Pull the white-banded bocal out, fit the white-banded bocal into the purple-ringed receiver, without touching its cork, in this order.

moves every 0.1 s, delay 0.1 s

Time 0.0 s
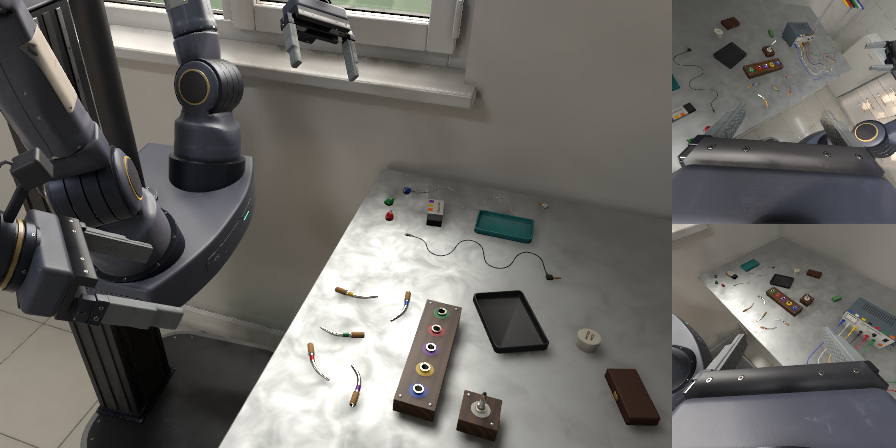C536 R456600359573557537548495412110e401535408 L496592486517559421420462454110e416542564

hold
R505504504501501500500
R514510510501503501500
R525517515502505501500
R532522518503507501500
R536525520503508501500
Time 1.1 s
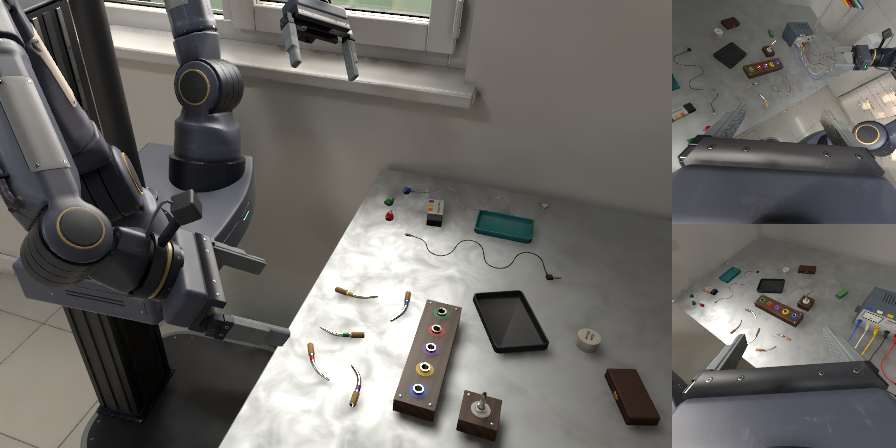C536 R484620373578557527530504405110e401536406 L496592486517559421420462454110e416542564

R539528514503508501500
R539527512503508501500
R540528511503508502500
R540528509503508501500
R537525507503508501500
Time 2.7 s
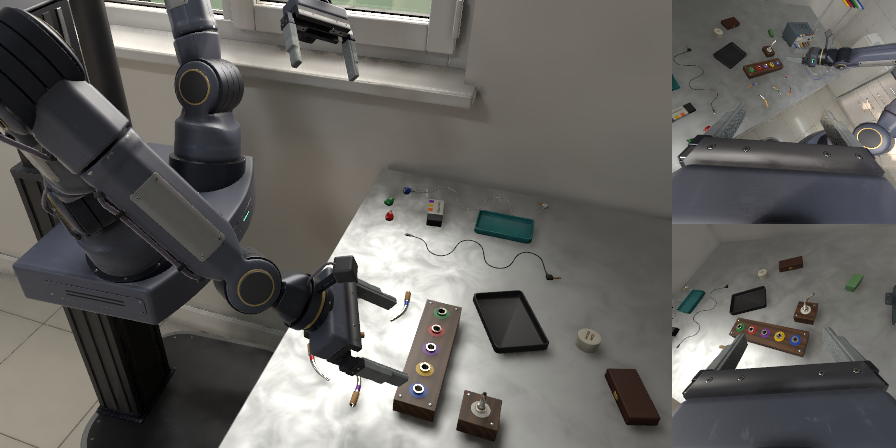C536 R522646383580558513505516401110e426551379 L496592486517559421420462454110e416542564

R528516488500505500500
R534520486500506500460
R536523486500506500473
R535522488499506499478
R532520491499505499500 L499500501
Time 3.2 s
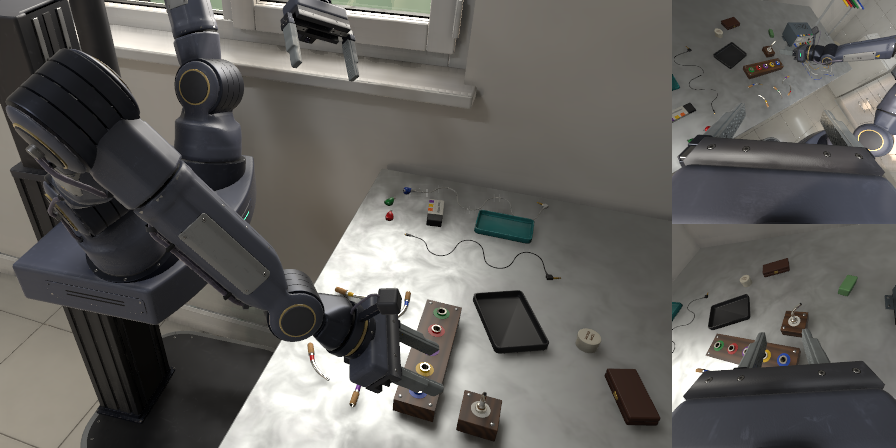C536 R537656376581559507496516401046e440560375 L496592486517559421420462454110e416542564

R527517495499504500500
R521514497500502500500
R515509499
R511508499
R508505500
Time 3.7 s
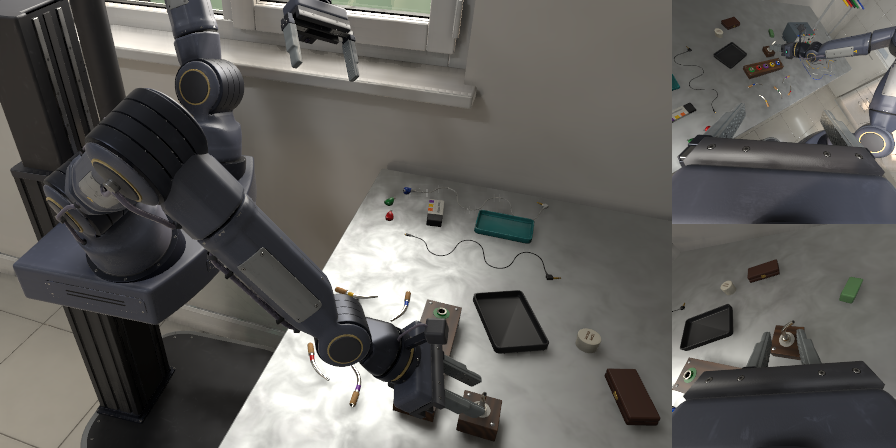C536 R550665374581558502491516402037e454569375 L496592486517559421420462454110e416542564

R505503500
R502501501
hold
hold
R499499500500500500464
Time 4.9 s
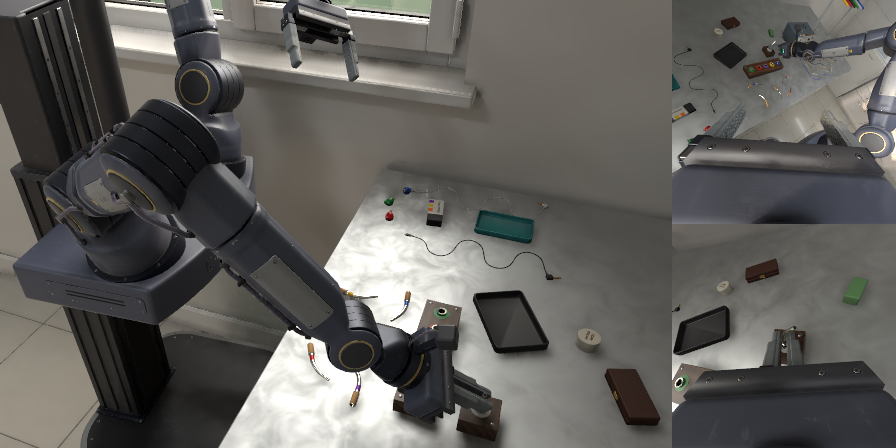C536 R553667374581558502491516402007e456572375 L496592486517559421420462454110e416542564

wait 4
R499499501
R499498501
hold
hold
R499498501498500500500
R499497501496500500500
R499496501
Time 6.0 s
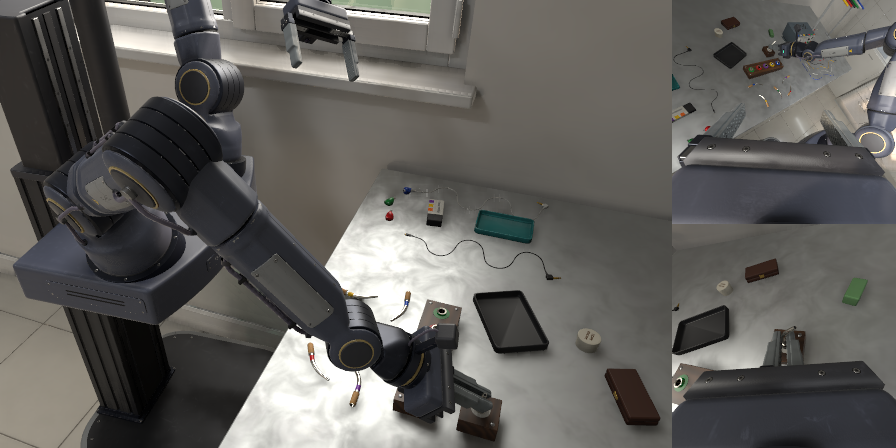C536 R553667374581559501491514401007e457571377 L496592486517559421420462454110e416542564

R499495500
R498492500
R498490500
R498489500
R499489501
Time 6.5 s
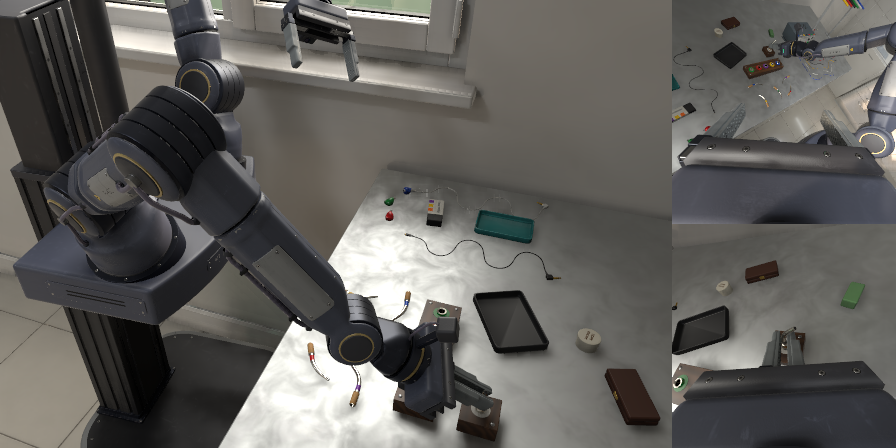C536 R553665373581559500491512401010e457569378 L496592486517559421420462454110e416542564

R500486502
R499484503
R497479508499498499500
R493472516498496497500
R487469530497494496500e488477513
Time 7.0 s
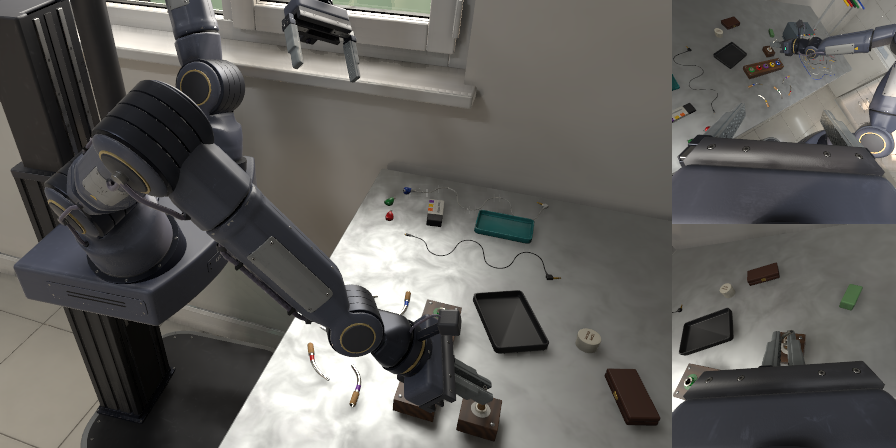C536 R552662374579561501491514401009e454567377 L497593486517560421420462454110e416542564

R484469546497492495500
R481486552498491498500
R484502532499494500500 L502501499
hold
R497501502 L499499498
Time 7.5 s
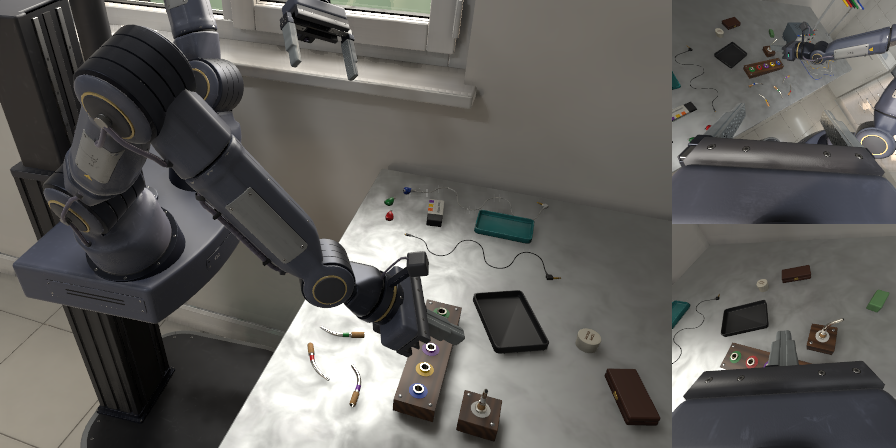C536 R544654392581558508502511401000e450557386 L496592487517559421420462454110e416542564

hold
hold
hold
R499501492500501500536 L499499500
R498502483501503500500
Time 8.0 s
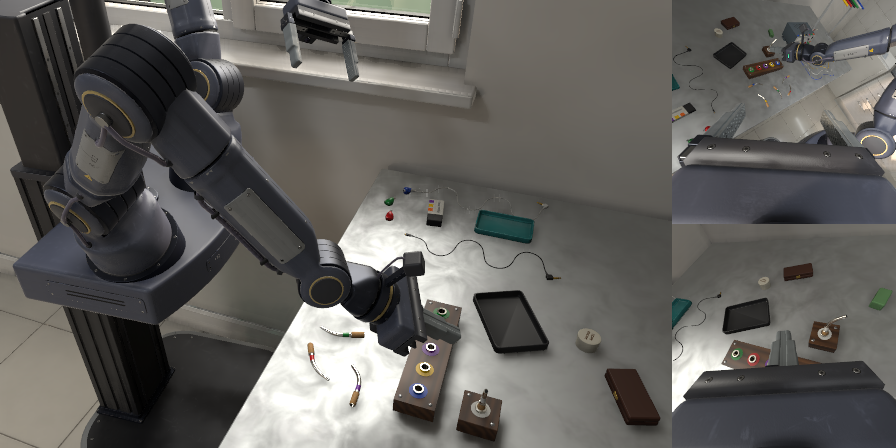C536 R544654392581558508502511401000e450557386 L496592486517559421420462454110e416542564

R499504477501504500500
R500506474501505500500
R503508474502505501500 L499500501
R506510475502505501500
R509511481501504500500
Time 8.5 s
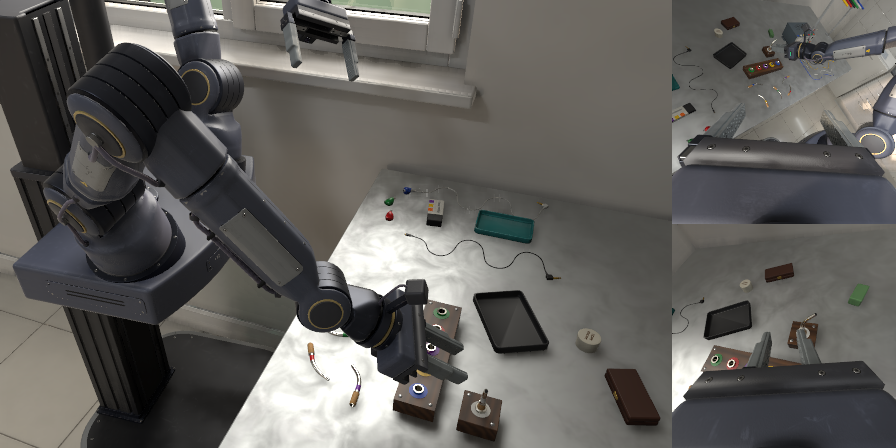C536 R544657380581558504495513401036e449560380 L496592486517559421420462454110e416542564

R512511487
R512509493500501500500
R510508497
R509506500
R507504500
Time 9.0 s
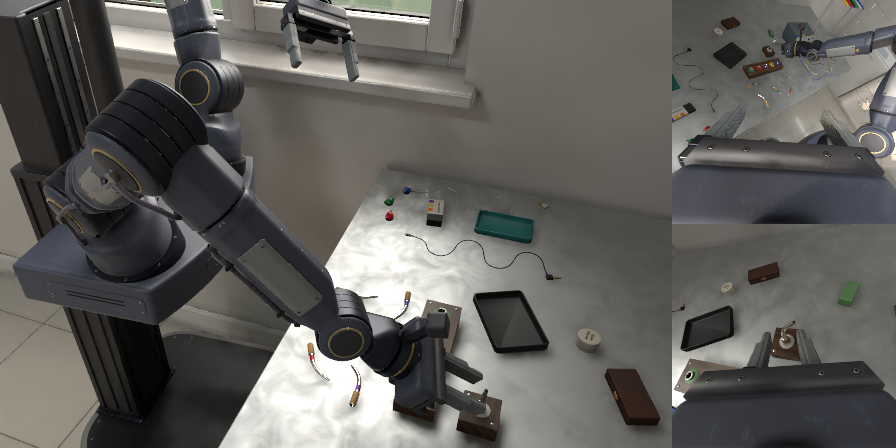C536 R550663373581559501491514401036e454567377 L496592486517559421420462454110e416542564

R505503500
R502501501
hold
R500499500
R500499500500500500464
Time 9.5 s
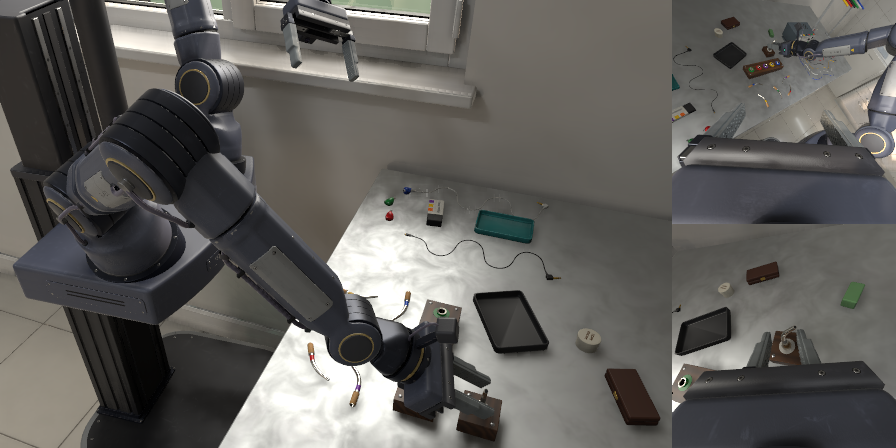C536 R553665374581559501491514401036e456569377 L496592486517559421420462454110e416542564

hold
hold
hold
hold
hold
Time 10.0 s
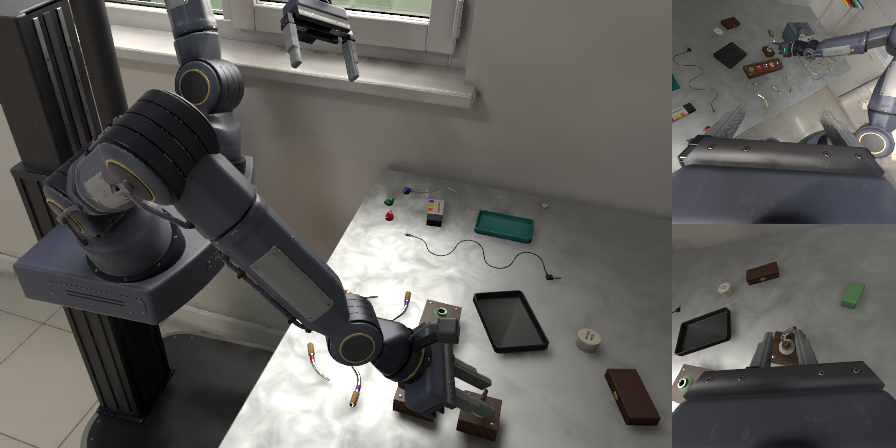C536 R553665373581559501491514401023e456570377 L496592486517559421420462454110e416542564

hold
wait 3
R499498500
R499497500
R499495500
R499493500
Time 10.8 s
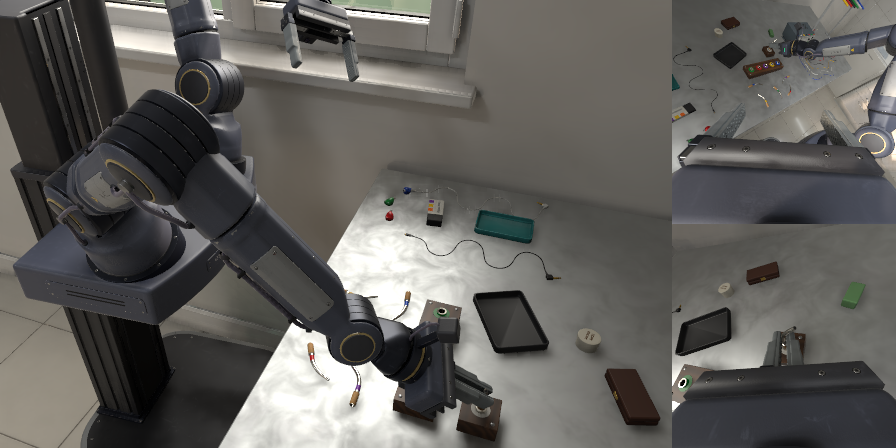C536 R553665374581559501491514401007e456570377 L496592486517559421420462454110e416542564

R499493500
R499493500
R499494500
R499495500
R499495501
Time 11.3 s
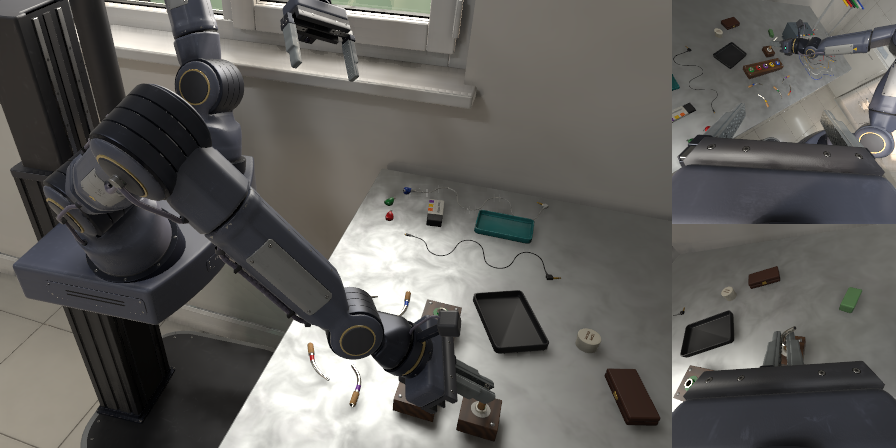C536 R553661373581559501491514401007e454568377 L496592486517559421420462454110e416542564

R499494501
R499493501
R499494501
R500496501
hold
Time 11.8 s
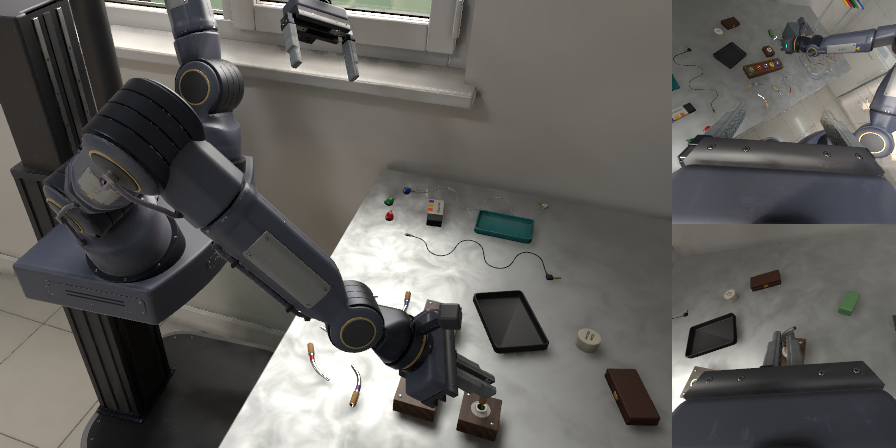C536 R553659373581559501491514401007e453567377 L496592486517559421420462454110e416542564

hold
R499499500
hold
R497495504500499500500
R494489511500498500500
R489486521500496500500
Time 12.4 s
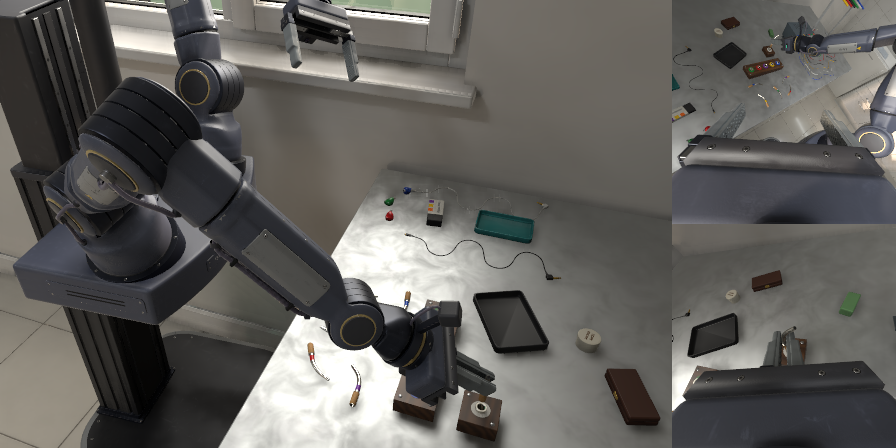C536 R552658374581559502492514401007e452566376 L496592486517559421420462454110e416542564

R484487532499494499500
R481492539499494499500
R480498541500494500500
R481503537500494500500
R483506531499496500500
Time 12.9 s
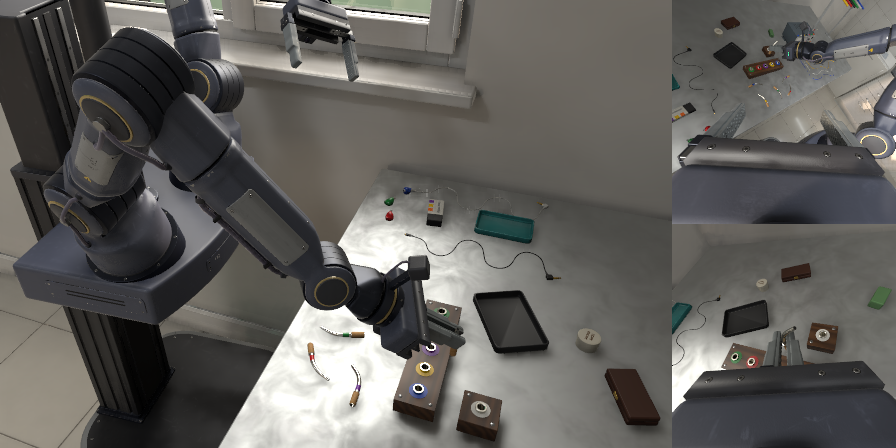C536 R544654392581558509502513401007e450557385 L496592486517559421420462454110e416542564

R487509524500498500500e508498510
R492511515500499500500
R495511508
R497509504
R499506501
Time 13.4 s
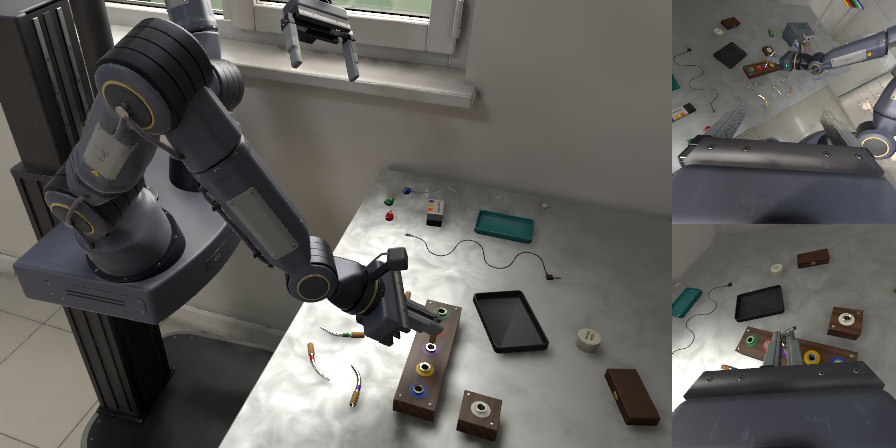C536 R539659402580558512505513401007e454556390 L496592486517559421420462454110e416542564

R499505500
R499505500
R499506500
R500505500
hold
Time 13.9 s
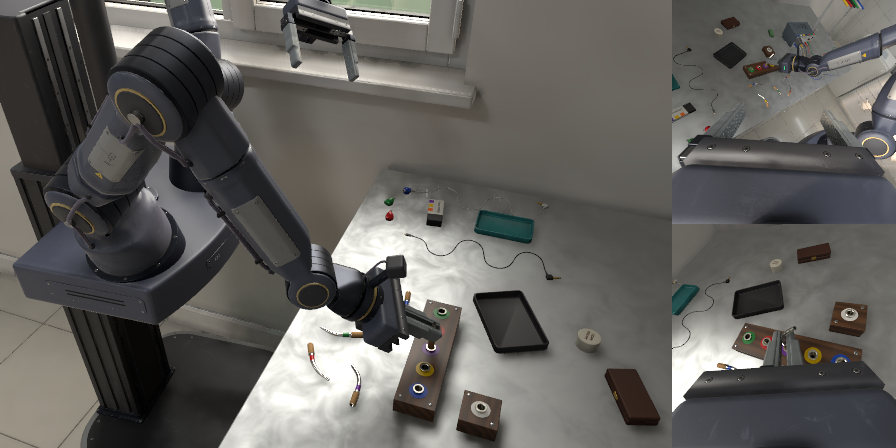C536 R539663402580558512505513401007e457558390 L496592486517559421420462454110e416542564

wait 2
R499500500
R499503500
R499505500
R499506500
R499507500
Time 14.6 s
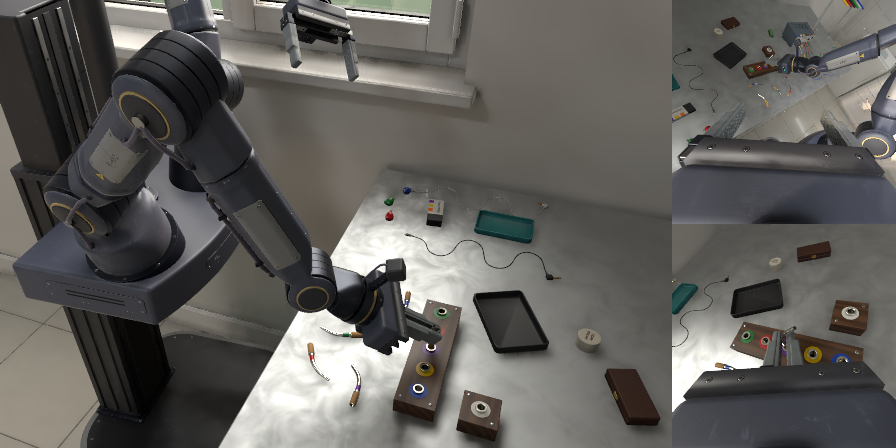C536 R539664402581558512505513401007e458559389 L496592486517559421420462454110e416542564

R498507500
R498506500
R497508500
R497510500
R496511500
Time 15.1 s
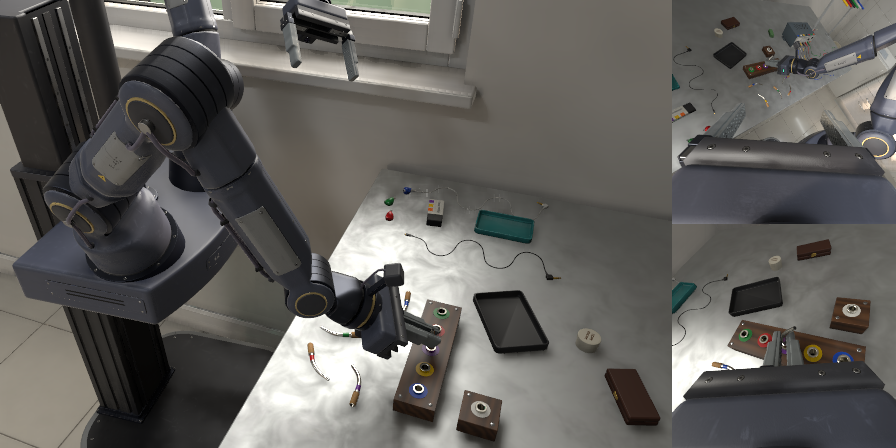C536 R539665401582557512505513401007e459561389 L496592486517559421420462454110e416542564

R496513500
R496515500
R495517500
R500500500500500500500
hold
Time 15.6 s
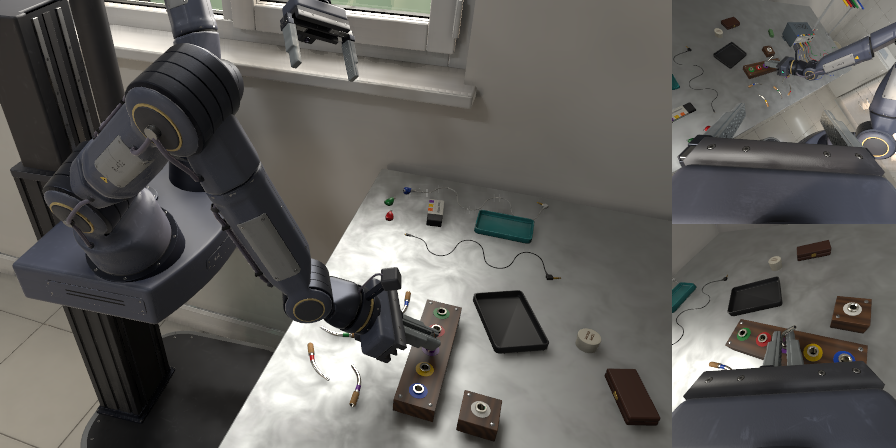C536 R539667401583555512506513401007e461563389 L496592486517559421420462454110e416542564

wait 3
L499500500
hold
R500499500
R500498500
R500497500
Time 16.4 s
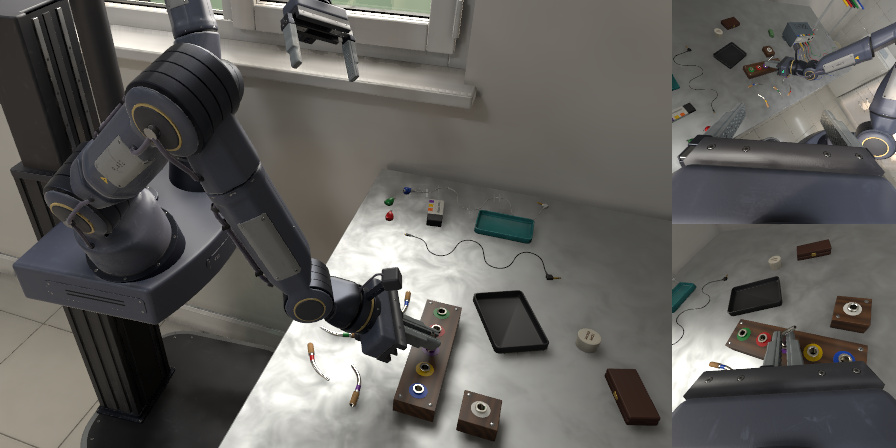C536 R539667401582556512505513401007e460562389 L496592486517559421420462454110e416542564

hold
hold
R499499500500500500500
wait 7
R499499500500500500530
hold
hold
hold
hold
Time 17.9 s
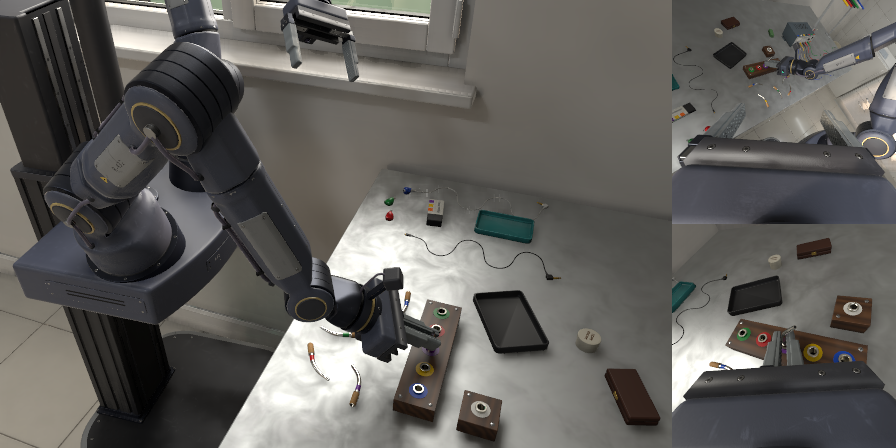C536 R539667401582556512505513401007e460562389 L496592486517559421420462454110e416542564

hold
hold
hold
hold
R494495500500500499500
R487488498500500499506
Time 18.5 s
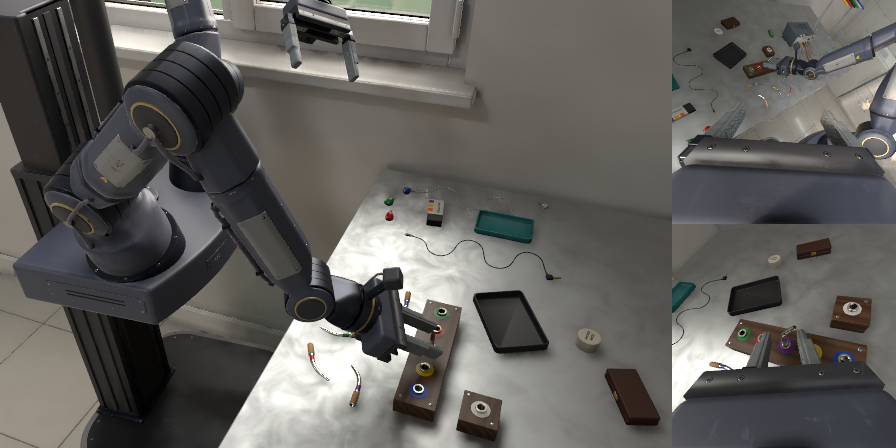C536 R539667401582556512505513401037e460562389 L496592486517559421420462454110e416542564

R479479497
R473472496500500500511
R471467496
R472465496
R477467498
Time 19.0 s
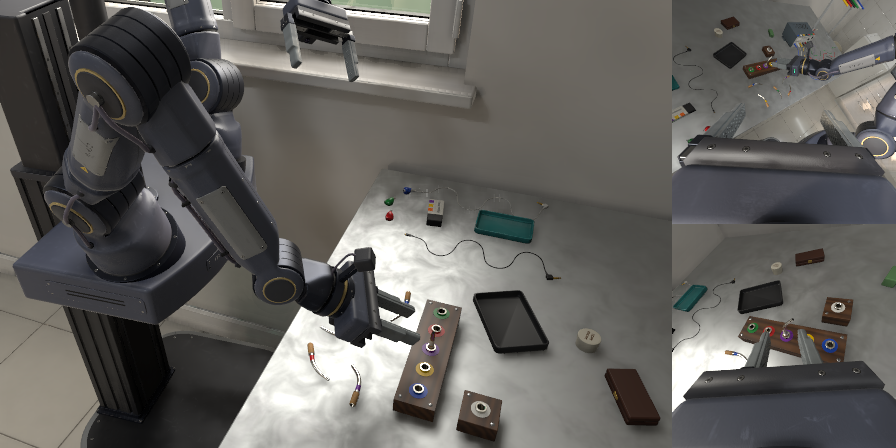C536 R528655400582556512505513401047e446552389 L496592486517559421420462454110e416542564

R483473498
R490483499
hold
hold
hold
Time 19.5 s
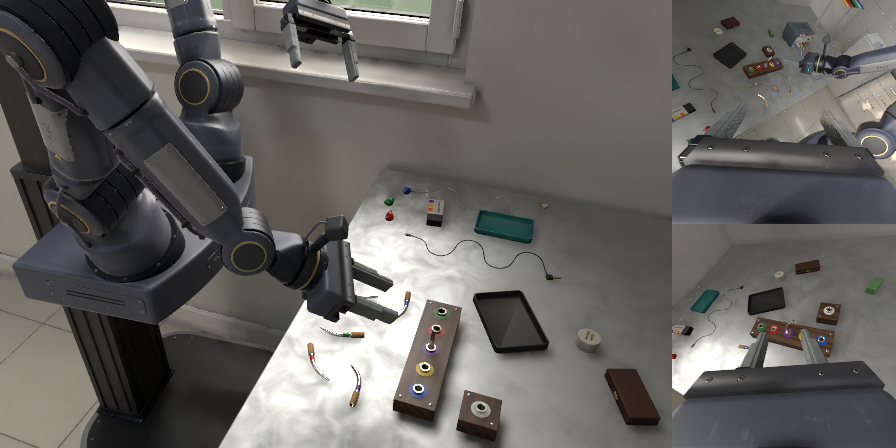C536 R520644399582556512505513401048e431544391 L496592486517559421420462454110e416542564

hold
R499499500
hold
hold
hold
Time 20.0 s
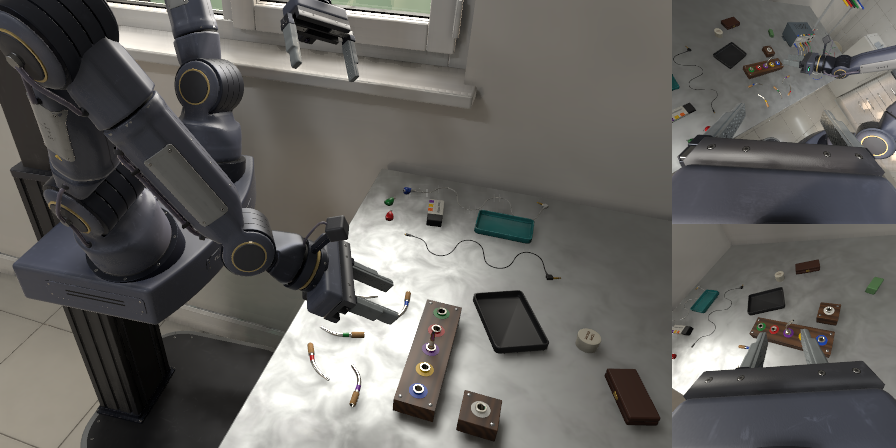C536 R521644399582556512505513401048e431544391 L496592486517559421420462454110e416542564

hold
hold
hold
hold
hold
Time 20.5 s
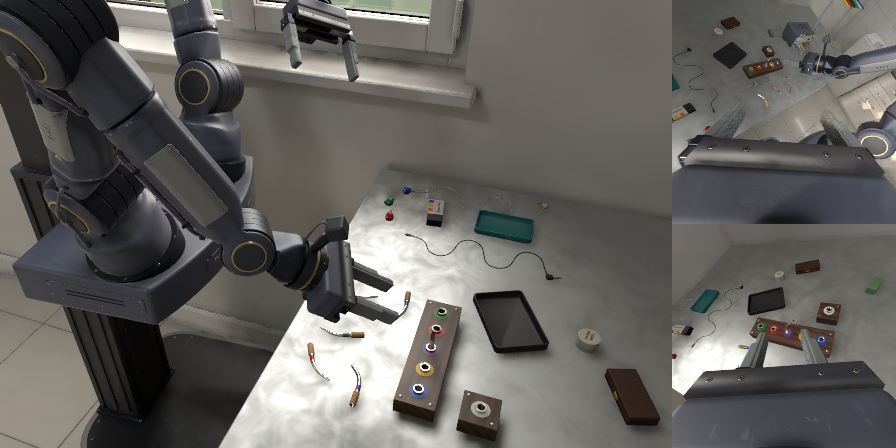C536 R521644399582556512505513401048e431544391 L496592486517559421420462454110e416542564

done
